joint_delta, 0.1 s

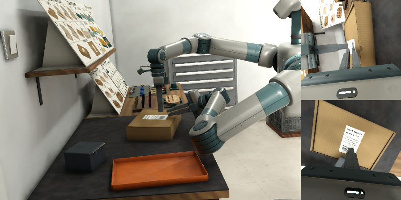R joints 105 10 -103 75 107 -84 50, 674 5 100, 0 1 -100, 21 -98 -1, 0. L joints 63 28 -81 135 -2 -92 -8, 623 27 91, 92 -23 -32, -33 -1 -95, 8. Torso joints 527. Base. Camera 332 1547 519, 24 -94 -23, -97 -23 -8

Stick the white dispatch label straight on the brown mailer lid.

R516529511477509467452501 L544566567498658546483501 B500500500
